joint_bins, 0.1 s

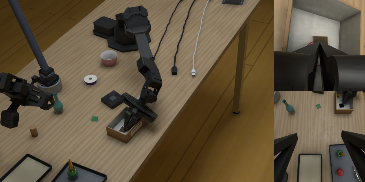R joints 17 -16 105 35 84 98, 311 -272 1074, -6 58 -81, 99 12 2, 66. L joints 42 55 48 39 71 131, 425 -22 818, -29 -54 -79, -92 -7 38, 0. Camera 1248 -934 2006, -49 59 -64, 80 59 -7

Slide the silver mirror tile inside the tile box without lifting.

128 128 128 128 128 128 255 128 127 129 128 128 130 0
